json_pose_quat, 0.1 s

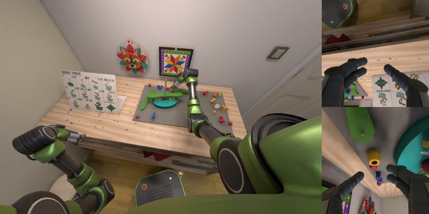R 771 -316 85, 29 46 -84, -82 57 3, 46, tips 0 -32 146, 12 30 146, -12 31 147. L 447 361 154, 27 -22 -94, 64 77 0, 34, tips 0 26 146, 12 -25 146, -12 -25 146. Base. Camera 106 -19 723, 58 -16 -80, -26 -97 0
{"right": {"position": [0.771, -0.316, 0.085], "rotation": [0.243, -0.440, 0.852, 0.145], "gripper": 0.046, "thumb": [0.000, -0.032, 0.146], "index": [0.012, 0.030, 0.146], "middle": [-0.012, 0.031, 0.147]}, "left": {"position": [0.447, 0.361, 0.154], "rotation": [0.166, 0.336, 0.925, -0.059], "gripper": 0.034, "thumb": [0.000, 0.026, 0.146], "index": [0.012, -0.025, 0.146], "middle": [-0.012, -0.025, 0.146]}, "base": [0.000, 0.000, 0.000]}

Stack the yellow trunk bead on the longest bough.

{"right": {"position": [0.771, -0.316, 0.079], "gripper": 0.045, "thumb": [0.000, -0.032, 0.145], "index": [0.012, 0.031, 0.146]}, "left": {"rotation": [0.165, 0.337, 0.925, -0.060], "gripper": 0.035, "thumb": [0.000, 0.027, 0.146], "index": [0.012, -0.025, 0.147], "middle": [-0.012, -0.026, 0.147]}, "base": [0.000, 0.000, 0.001]}
